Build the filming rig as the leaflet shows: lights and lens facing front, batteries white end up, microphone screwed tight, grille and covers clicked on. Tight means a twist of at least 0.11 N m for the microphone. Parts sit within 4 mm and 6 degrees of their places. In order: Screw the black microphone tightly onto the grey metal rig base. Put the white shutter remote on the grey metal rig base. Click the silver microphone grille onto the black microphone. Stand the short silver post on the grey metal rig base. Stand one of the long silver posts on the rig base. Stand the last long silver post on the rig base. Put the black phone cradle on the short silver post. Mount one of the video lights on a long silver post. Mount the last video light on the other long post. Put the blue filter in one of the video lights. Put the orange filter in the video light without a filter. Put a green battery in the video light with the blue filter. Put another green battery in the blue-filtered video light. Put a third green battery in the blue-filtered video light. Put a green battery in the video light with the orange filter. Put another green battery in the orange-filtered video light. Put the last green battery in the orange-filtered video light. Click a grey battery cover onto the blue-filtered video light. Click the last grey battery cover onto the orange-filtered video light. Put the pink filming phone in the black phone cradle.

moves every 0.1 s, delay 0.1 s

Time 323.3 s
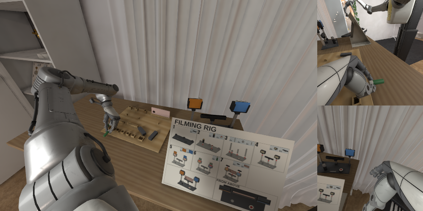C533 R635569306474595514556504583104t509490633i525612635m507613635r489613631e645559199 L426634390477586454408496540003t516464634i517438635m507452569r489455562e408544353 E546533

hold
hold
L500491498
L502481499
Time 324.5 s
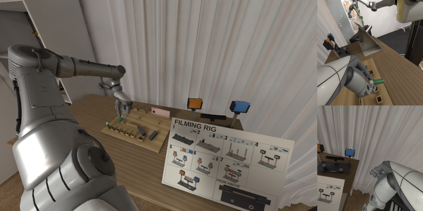C533 R635569306474595514556504583104t509490633i525612635m507613635r489613631e645559199 L455611395484596477406492533002t516463634i517437635m507452569r489454561e406526346 E546533

L553479506518495495500t501487495i502514495
L552480506519495494500t502485495i503515495m500500499
L551480506519495494500t502486495
L551481506519495494500t501486496
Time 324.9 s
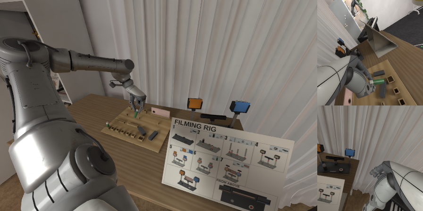C533 R635569306474596514556504583104t509490633i525612635m507613635r489613631e644559199 L477603400491600501403491524001t516462634i518438636m507452568r489454561e406521343 E546533

L551482506520496494500t502486495
L550482506520496494500
L551482506520495495500
L552482506519495494500
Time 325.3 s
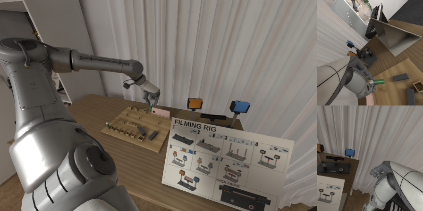C533 R635569306474596514556504583104t509490633i525612635m507613635r489613631e644559199 L495596403496597524402491517001t516462634i518438636m507452568r489454561e406522344 E546533

L553482506519496494500
L553482506519496494500
L554481506519496494500e524547533
L554481507518496495500e532548535
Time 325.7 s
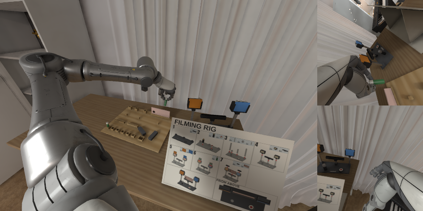C533 R635569306474596514556504583104t509490633i525612635m507613635r489613631e644559199 L519587408500587550400495508001t516462634i518438636m507452568r489454561e412537355 E546533

L555481507518497495500e542552536
L555483507516497495500e549551534
L553486507514497496500e553544529
L550490506513497497500
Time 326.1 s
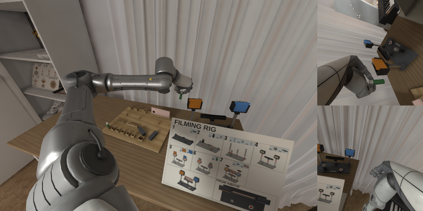C533 R635570306474596514556504583104t509490633i525612635m507613635r489613631e644560199 L541580412502574567400500503001t516462634i518438636m507452568r489454561e429555367 E546533

L538502504509498498500
L524511503505499499500
L510514501
L502511499t503488496i501512495r500499499
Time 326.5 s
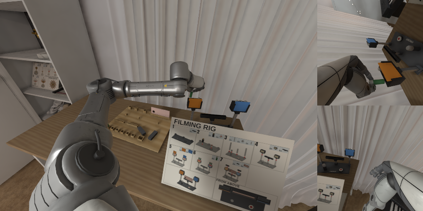C533 R634569306474595514556504583104t509490633i525612635m507613635r489613631e644559199 L552582414501569573400501501001t516462634i518438636m507452568r489454561e440563371 E546533

Lt502493498i500507497
L500502498501500499500t503494499i500506498
L501499498t502494499m500500501r500501501
Lt503494498
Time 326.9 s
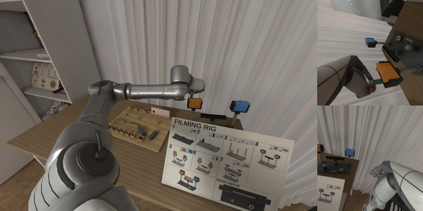C533 R635569306474595514556504583104t509490633i525612635m507613635r489613631e644559199 L552584414502568573400502501002t516463634i517437635m507452568r489453560e440564371 E546533

L500499498t503494498
Lt503494498m500500501r500500501
Lt503494499
Lt503494499
